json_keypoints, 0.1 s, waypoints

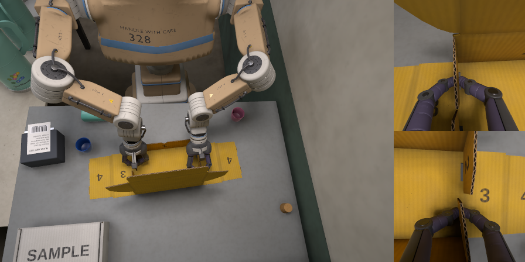R 469 -130 18, 27 -7 -96, -1 -100 7, 0, tips 0 -6 143, 0 6 146. L 532 110 17, 67 1 -74, 1 -100 -1, 0, tips 0 4 144, 0 -8 146. Base. Camera 697 -19 960, -33 14 -93, 13 99 10
{"right": {"points": [437.0, -121.5, 133.0, 469.1, -120.1, 16.9, 468.9, -140.0, 18.4], "thumb": [0.0, -5.7, 143.5], "index": [0.0, 6.4, 145.9]}, "left": {"points": [451.4, 108.0, 105.8, 531.9, 99.6, 16.7, 531.6, 119.6, 16.8], "thumb": [0.0, 3.9, 143.7], "index": [0.0, -8.4, 146.1]}, "base": [0.0, 0.0, 0.000]}

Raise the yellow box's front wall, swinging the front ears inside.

{"right": {"points": [436.0, -121.8, 129.4, 468.9, -119.5, 13.6, 469.0, -139.4, 15.0], "thumb": [0.0, 20.6, 126.0], "index": [0.0, -36.3, 111.7]}, "left": {"points": [441.9, 108.4, 89.6, 532.1, 99.1, 10.3, 532.0, 119.1, 10.3], "thumb": [0.0, -24.1, 124.7], "index": [0.0, 36.2, 111.3]}, "base": [-0.1, -0.3, 0.000]}
